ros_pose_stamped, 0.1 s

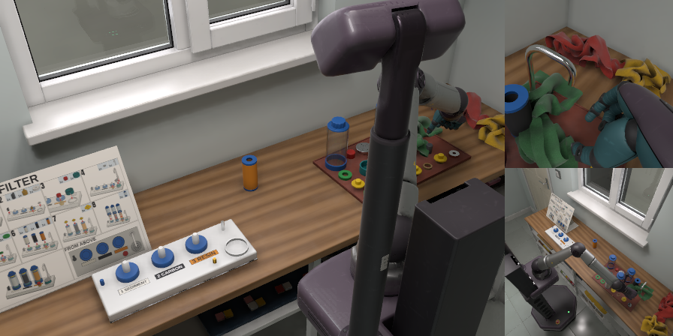R 487 -574 905, 40 9 -91, 22 -98 0, 19, tips 15 23 125, 15 71 125, 6 43 74, -10 40 66, -21 39 59. Base. Camera -507 595 1868, 70 -37 -61, -49 -87 -4
pose: {position: {x: 0.4866, y: -0.5736, z: 0.9055}, orientation: {x: -0.972, y: -0.107, z: -0.206, w: 0.025}}
gripper: {position: 0.0195}
thumb: {thumb_x: 0.0153, thumb_y: 0.0227, thumb_z: 0.1248}
index: {index_x: 0.0151, index_y: 0.0710, index_z: 0.1252}
middle: {middle_x: 0.0061, middle_y: 0.0432, middle_z: 0.0742}
ring: {ring_x: -0.0099, ring_y: 0.0402, ring_z: 0.0659}
little: {little_x: -0.0214, little_y: 0.0392, little_z: 0.0595}
base: {forward: 0.0000, left: 0.0000, turn_left: 0.000}

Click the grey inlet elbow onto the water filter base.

pose: {position: {x: 0.4860, y: -0.5732, z: 0.8908}, orientation: {x: -0.972, y: -0.107, z: -0.206, w: 0.024}}
thumb: {thumb_x: 0.0154, thumb_y: 0.0225, thumb_z: 0.1248}
index: {index_x: 0.0152, index_y: 0.0710, index_z: 0.1255}
middle: {middle_x: 0.0060, middle_y: 0.0434, middle_z: 0.0740}
ring: {ring_x: -0.0099, ring_y: 0.0402, ring_z: 0.0660}
little: {little_x: -0.0215, little_y: 0.0392, little_z: 0.0597}
base: {forward: -0.0001, left: -0.0001, turn_left: 0.000}
